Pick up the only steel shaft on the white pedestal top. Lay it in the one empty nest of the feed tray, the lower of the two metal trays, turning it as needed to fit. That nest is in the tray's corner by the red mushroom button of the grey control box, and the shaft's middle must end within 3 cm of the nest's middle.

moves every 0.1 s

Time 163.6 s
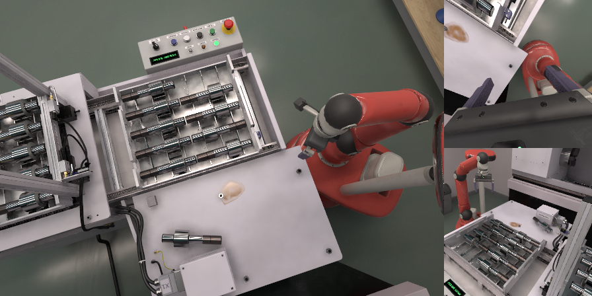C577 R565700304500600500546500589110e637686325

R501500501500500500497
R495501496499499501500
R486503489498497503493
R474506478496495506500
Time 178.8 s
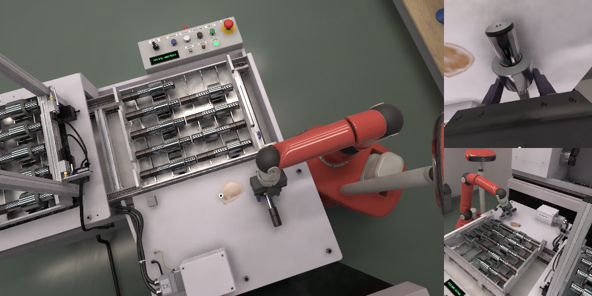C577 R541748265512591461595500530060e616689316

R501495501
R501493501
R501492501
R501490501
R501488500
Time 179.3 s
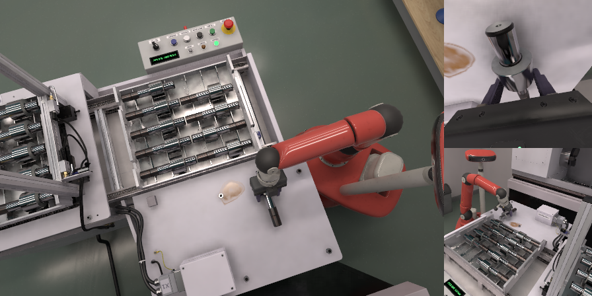C577 R541747265513592462595499530060e616689316

R501488501
R501490501
R501486502
hold
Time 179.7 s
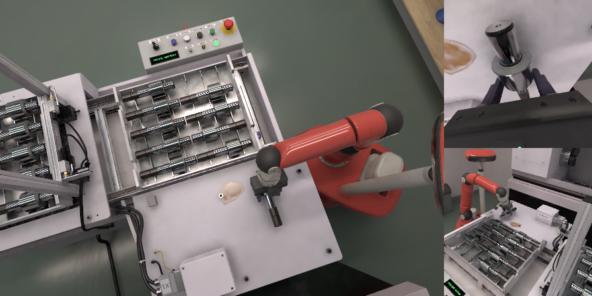C577 R541745265512592462595500530060e616689316

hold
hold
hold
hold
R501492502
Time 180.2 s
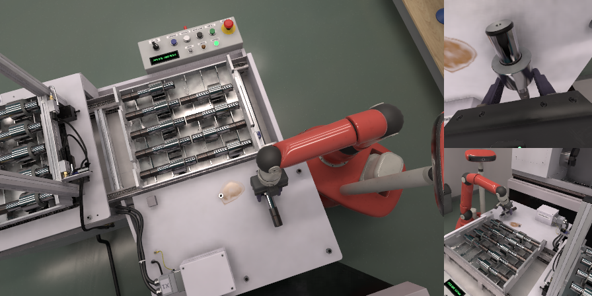C577 R541744265512591462595500530060e616689316

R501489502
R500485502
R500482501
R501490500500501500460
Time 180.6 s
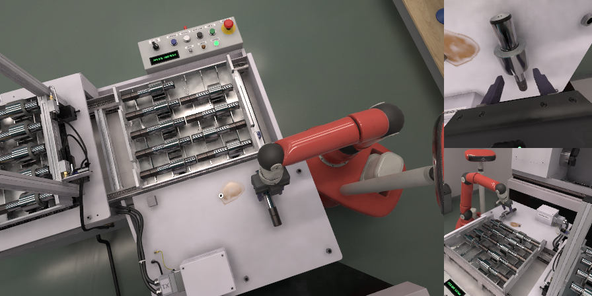C577 R541739265512591461595500530061e616688316

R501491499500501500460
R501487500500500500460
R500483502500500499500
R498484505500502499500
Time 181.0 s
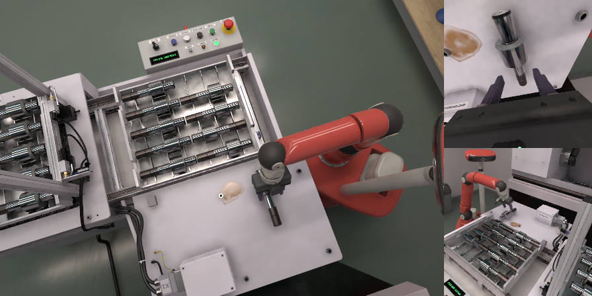C577 R540734265512591461596500529061e616689316

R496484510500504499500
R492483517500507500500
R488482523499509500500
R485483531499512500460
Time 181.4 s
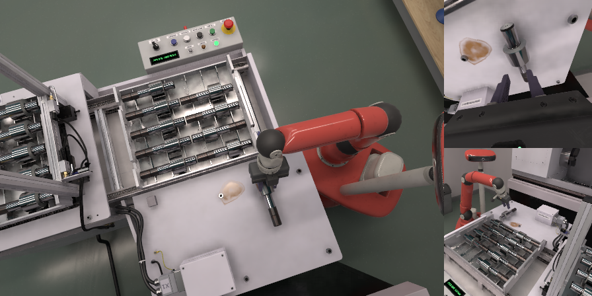C577 R537727271509591460598499521035e615689317

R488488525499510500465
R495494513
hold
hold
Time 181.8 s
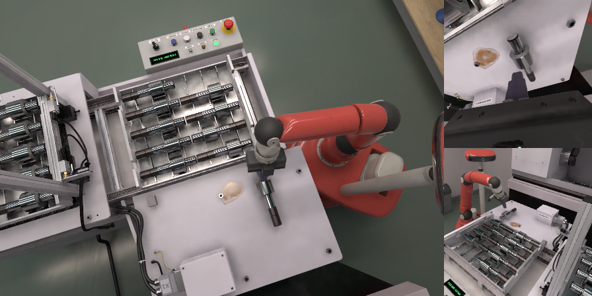C577 R533725278506591458599499512000e614689318

R504502495505498501540
R506505489510496502540
R509509483514493503540
R510511482516492503532
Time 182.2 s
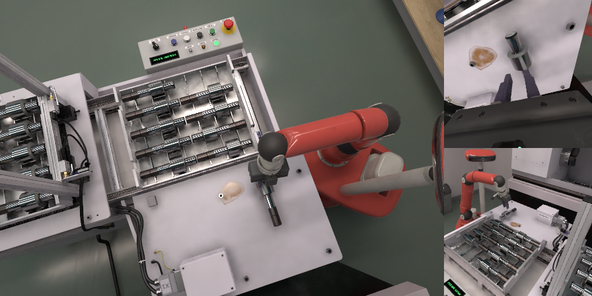C577 R536727273505596472598500519033e614689316

R512512480518492503500
R512512481518492504500
R511511483516493505500
R509508487512494504500
